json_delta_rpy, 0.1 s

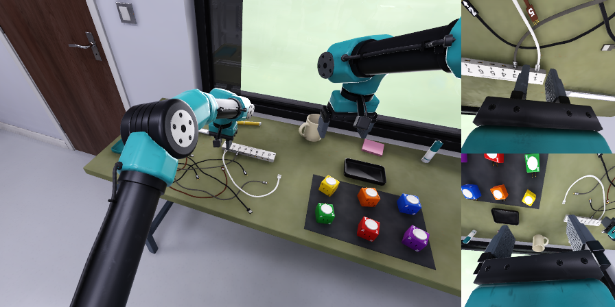R 591 -275 291, 0 0 -100, 0 100 0, 94. L 796 48 65, 5 -2 -100, 33 94 0, 31. Camera 87 -1 676, 73 2 -68, 3 -100 -1

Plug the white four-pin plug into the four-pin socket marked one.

{"left": {"position": {"x": -8.7, "y": 3.6, "z": 17.9}, "grip": 0.49}}
